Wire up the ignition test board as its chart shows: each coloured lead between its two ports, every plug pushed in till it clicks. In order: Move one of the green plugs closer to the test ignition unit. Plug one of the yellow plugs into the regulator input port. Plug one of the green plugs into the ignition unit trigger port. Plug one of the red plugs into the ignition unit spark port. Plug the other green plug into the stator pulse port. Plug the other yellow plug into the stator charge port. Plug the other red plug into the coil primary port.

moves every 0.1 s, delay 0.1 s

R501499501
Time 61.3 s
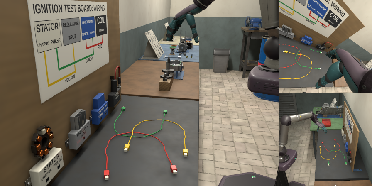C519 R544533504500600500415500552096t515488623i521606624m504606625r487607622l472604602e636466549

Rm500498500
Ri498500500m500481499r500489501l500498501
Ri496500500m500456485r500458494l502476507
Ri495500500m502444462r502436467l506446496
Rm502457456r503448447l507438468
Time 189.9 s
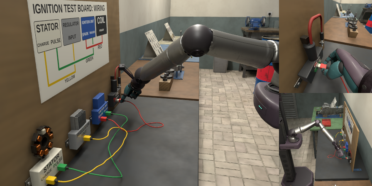C519 R480614552444582513523500597003t513534623i516560624m507545563r490543556l478542551e548528454

R489498495500508501500t507530486i506469484
R488498495
R488498495501503501500
R489499496
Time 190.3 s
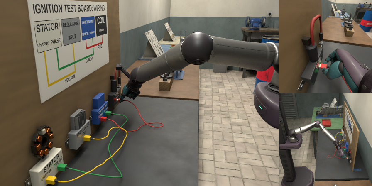C519 R478613551446582518531500595002t512536622i516561625m507545563r490543556l478542551e548534451

R489498497
R488499498500499501500t508527488
R488498498
Rt507528487i506468484
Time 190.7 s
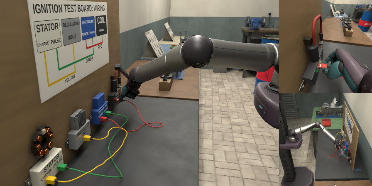C519 R478613551446582519533499595001t511537622i516562625m507545563r490543556l478542551e547536450

hold
R492499499500495502500
R496500501500492502500
R500500501500490501500
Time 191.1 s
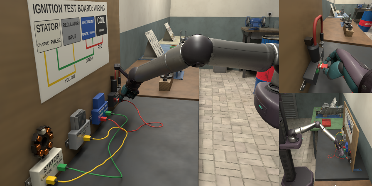C519 R477613551446582517530500595001t510537622i515562625m507545563r490543556l478542551e547535451

R502500500500490501500
hold
hold
R499499499
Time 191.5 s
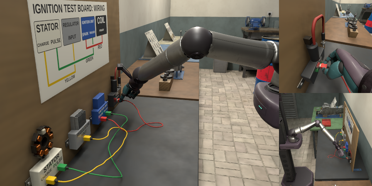C519 R478613551444582513523500597002t512537622i516562625m507545563r490543556l478542551e548530454

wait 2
Rt504522491i504475490
R500499500t501508498i501491498
Rt500499500i500501500
R501500500t501497500i501503500
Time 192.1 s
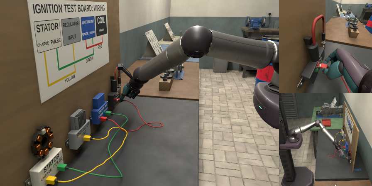C519 R478613551444582513522500598003t512536623i515562625m507545563r490543556l478542551e548529454

R503501501t501498500
R504501501500500501500
R505500502t500499500
R505500502i500498500
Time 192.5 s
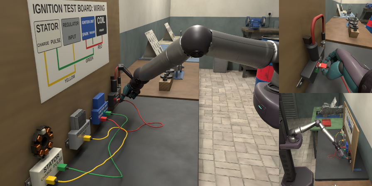C519 R478613551443581513522500598007t513533623i516565625m507545563r490543556l478542551e548529455

hold
hold
R502499501
Rt502496501i499497500m500499512r500497510l501497509
hold
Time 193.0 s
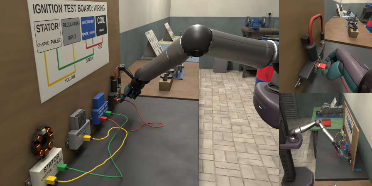C519 R479614552443581513522500598007t513532623i516563625m507545563r490543556l478542551e548528455

Rt502497501i500496500
Ri500496500
Ri500496500
Ri500497500
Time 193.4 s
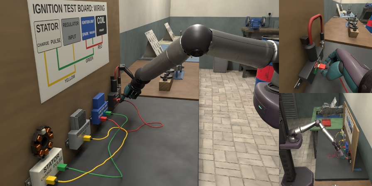C519 R479614552443581513522500598008t515528624i516560625m507543574r490540566l479539560e548528455

Rt501507499i501494498m500500499l500500499
Rt501514497i502488495m500500497r500500497l500500497
Rt502519495i503483493l501500497
Rm500500497
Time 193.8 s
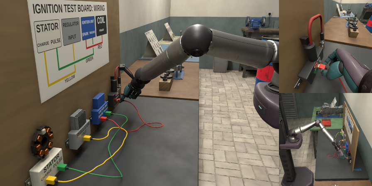C519 R479614552443581513522500598006t515530624i516558625m507544573r490540565l478539559e548528455

R501499500i503482493m500500497r500500497l501501497
Rm500500497
Rm500500497r500500497
Rm500500497r500501497l500500498
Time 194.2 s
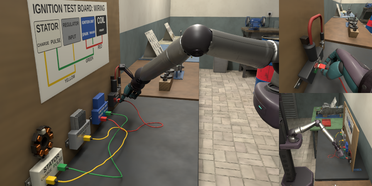C519 R479614552443581513522500598005t515531624i516557625m507544569r490540561l479540555e548528455

hold
Rt502521493i504479491m500500497r500501497l500500498
R499499500500502501500t503531486i506470484m500500497r500501498l500501498
R497499499500505501500t504533486i507469483
R495499498500507500500t504533485i507467482m500501498r500501499
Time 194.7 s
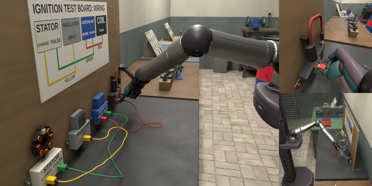C519 R479614552443581513523500597004t515532624i516557625m507544565r490541557l478541552e548528455

R493499497500507500500m500501498r500501499l500501499
R492499497500506500500
R491499497
R490499498
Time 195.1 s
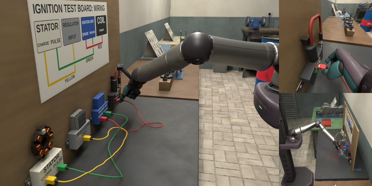C519 R479613552445581518531500595003t512533623i516558625m507545563r490542556l478542551e547535451

R490499498
R490499498t508530486i507466482r500501499
hold
R492499498
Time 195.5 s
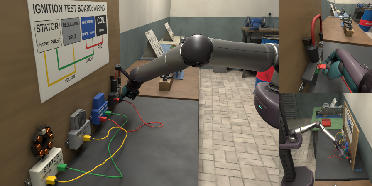C519 R478613552445582518532500595003t512534623i516559626m507545563r490543556l478542551e547536451

R492499499
R495500501500496501500t509530487
R499500502500493501500t507531486
R502500502500491502500
R504500502500491501500
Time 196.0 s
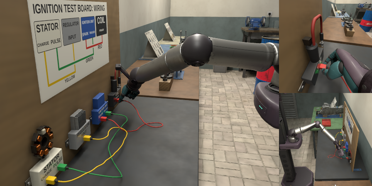C519 R478613552445582517530500596003t512534623i516559626m507545563r490543555l478542551e547535452

R504500501
hold
hold
hold
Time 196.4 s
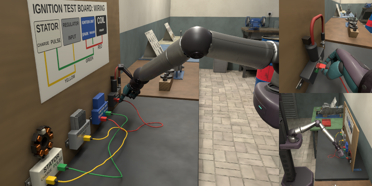C519 R478614552443581513522500597004t514533624i516558626m507545563r490543555l478542551e548529454

hold
hold
Rt503533485
R503500501
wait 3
Rt501518494i503482493
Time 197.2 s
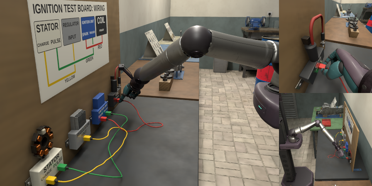C519 R479614552443581513522500598004t514533624i516558625m507545563r490543555l478542551e548529455

Rt500501500i500499500
Rt500498500i500502500
R502500500t500496500i500504500
Rt500493499i500510499m500500502r500499502l500499501
Rt500493500m500497504r500498506l501497503
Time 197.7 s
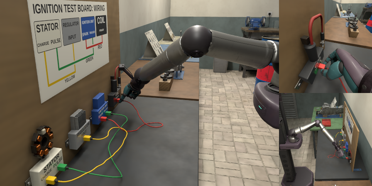C519 R479614552443581513522500598009t515529624i516561626m507545563r490543556l478542551e548529455

Rt500497500i499506500m500500505r500499504l500499504
Rm499500506r500497504l501499503
Rm499500506r500499505l500501504
Rm500500503l501499504
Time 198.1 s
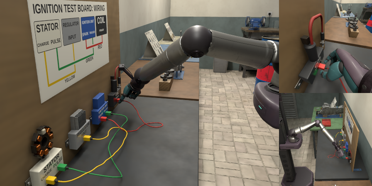C519 R479614552443581513522500598017t515524624i515569626m506544569r490540561l478540555e548529455

R503496500m500500502l501499504
R507491499m500500502r500500502
R515483497m500500502l500500501
R524474495m500500502
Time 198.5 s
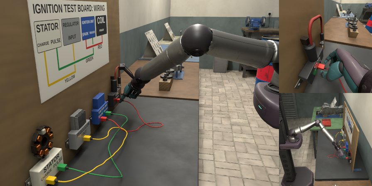C519 R480612552443581513522500598017t515525624i515569626m506543572r490540566l479539559e549526454

R534466493m500500502
R543459491
R548455490t500488501i500512500
R551455489t500486501i500514500
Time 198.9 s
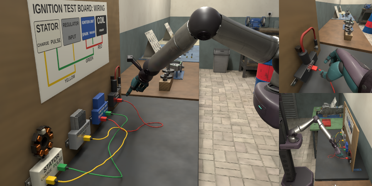C519 R490602550443581513522500598017t515524624i515569626m506543574r490540566l479539559e552515452

R548458489
R543464491
R535471493
R526478495
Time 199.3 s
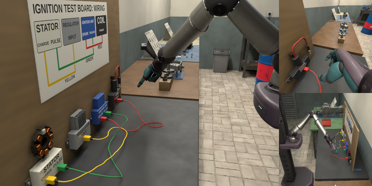C519 R505588546443581513522500598037t515511625i515583626m506543574r490540566l479539559e563497449

R518485497
hold
hold
hold
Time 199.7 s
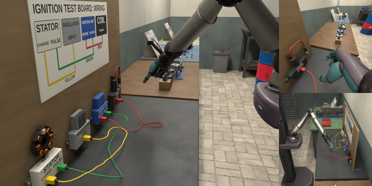C519 R510584545443581513522500598037t515511625i515583626m506543574r490540566l479539559e568491448

hold
hold
hold
R501499500
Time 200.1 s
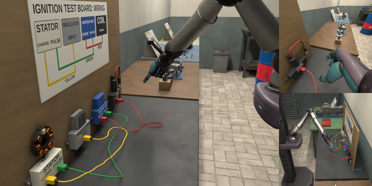C519 R510584545443581513522500598037t515511625i515583626m506543574r490540566l479539559e569490448

R500499500
hold
hold
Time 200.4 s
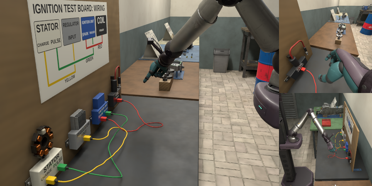C519 R510584545443581513522500598037t515511625i515583626m506543574r490540566l479539559e569490448

hold
hold
hold
hold
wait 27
done
